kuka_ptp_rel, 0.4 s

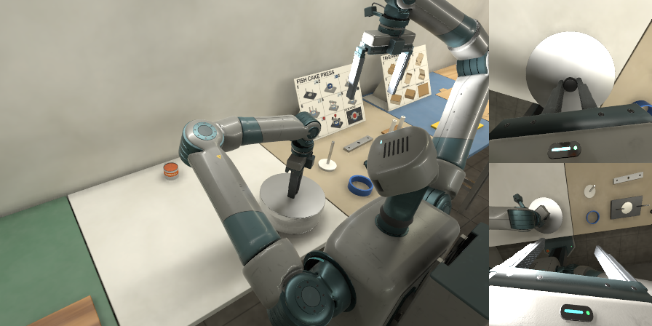R joints 163 45 -108 101 147 -115 81, 337 -278 474, 0 0 -100, -34 -94 0, 128. L joints 109 0 -93 106 108 -83 129, 427 -128 104, 0 0 -100, 42 -91 0, 33. Torso joints 605. Camera -117 567 882, 60 -51 -61, -62 -78 5

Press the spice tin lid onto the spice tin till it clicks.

L: PTP_REL {A1 -0.75, A2 -0.12, A3 -0.68, A4 0.35, A5 -0.94, A6 0.58, A7 0.36}
L: GRIP(22.7)
